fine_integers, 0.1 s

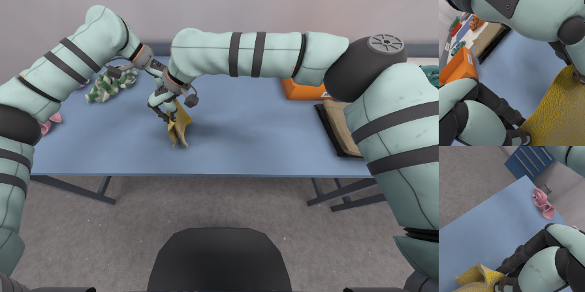R 477 153 949, 0 0 -100, 0 100 0, 1, tips 10 26 105, 18 39 104, 3 41 107. L 574 153 950, 0 0 -100, 0 100 0, 1, tips 14 -28 105, 19 -43 106, 3 -40 103. Base. Head 0 46. Camera 184 2 1275, 53 0 -85, 0 -100 0
47735,15300,94902,19,31400,-56,120,1048,2605,10478,1813,3860,10433,269,4110,10667,57436,15276,95016,-51,31399,-28,123,1385,-2751,10453,1869,-4279,10575,304,-3989,10268,0,0,0,13,7985

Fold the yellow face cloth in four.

47656,14726,94342,29,31404,-39,42,1850,6778,8161,1292,1363,8769,473,2530,9680,57458,14789,94445,-43,31400,-19,0,1843,-6674,8204,1362,-1384,8809,414,-3203,9805,-1,0,0,8,7984
